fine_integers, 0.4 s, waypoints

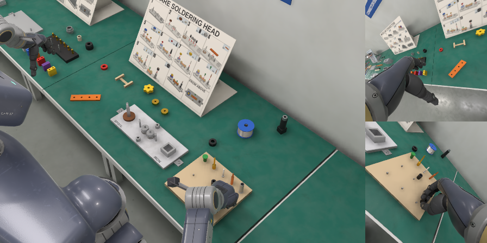R 394 -327 35, 0 0 -100, 100 0 0, 7, tips 15 35 124, 24 56 125, 7 58 126, -10 40 63, -21 40 58. L 477 396 194, 0 0 -100, -97 -26 0, 96, tips 15 12 123, 21 -106 124, 4 -106 125, -13 -107 122, -28 -104 102. Base. Camera -175 -587 1097, 56 37 -74, 54 -84 0
39386,-32661,3543,-22186,-22238,53,679,1542,3482,12404,2364,5554,12500,650,5770,12559,-976,4011,6344,-2103,3956,5751,47684,39622,19350,24921,-19122,64,9600,1508,1201,12308,2107,-10567,12423,400,-10621,12530,-1251,-10689,12154,-2812,-10438,10221,0,0,0

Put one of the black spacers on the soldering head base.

39336,-32611,3705,-22137,-22187,-135,0,1593,4438,12137,2264,5128,12397,550,5170,12259,-974,4030,5884,-2098,4010,5471,47700,39663,19331,24936,-19203,55,9600,1508,1201,12308,2107,-10567,12423,400,-10621,12530,-1251,-10689,12154,-2812,-10438,10221,48,-70,8
